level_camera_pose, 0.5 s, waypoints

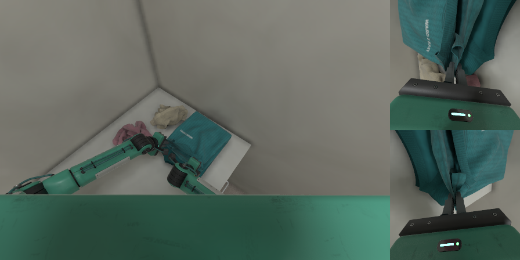R 13 804 293, 35 82 45, 51 -57 65, 7. L -156 805 426, 35 82 45, -51 57 -64, 6. Base. Head 0 57. Camera 1717, 0 84 54, 100 0 0
R503701323535582545551443565007 L461701356535582545449557436006 B500500500 E500500

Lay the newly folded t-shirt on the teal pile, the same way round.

R503702322527590534556456570004 L460703356527590535445544429003 B500500499
